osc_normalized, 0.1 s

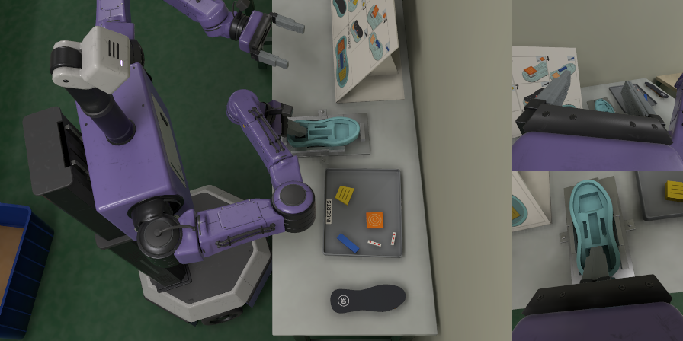R 449 28 839, 63 -19 -75, -29 -96 0, 0. L 481 142 1078, 76 -65 -11, -65 -76 -5, 94. Base. Camera 315 -665 2267, -1 40 -92, 95 -28 -13

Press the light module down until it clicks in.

[0.011, -0.027, 0.069, 0.000, 0.000, 0.000, 1.00, 0.000, 0.000, 0.000, 0.000, 0.000, 0.000, -1.00, 0.000, 0.000, 0.000]
